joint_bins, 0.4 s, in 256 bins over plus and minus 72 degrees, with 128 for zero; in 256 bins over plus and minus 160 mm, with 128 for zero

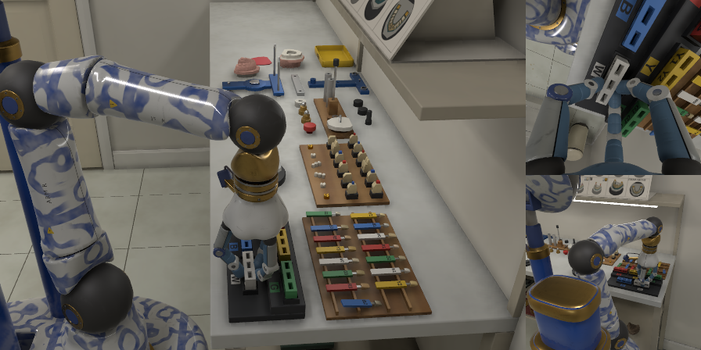R joints 36 -18 18 114 9 85 -19, 314 -39 39, -1 7 -100, 100 -3 -1, 11, tips 0 -22 147, 11 5 144, -5 5 146. Torso joints 198. Base. Camera 285 -687 596, 5 85 -52, 100 -6 0

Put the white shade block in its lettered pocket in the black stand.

128 128 128 129 128 128 128 0 128 126 129 128 128 128 128 131 129 128 128 128 128
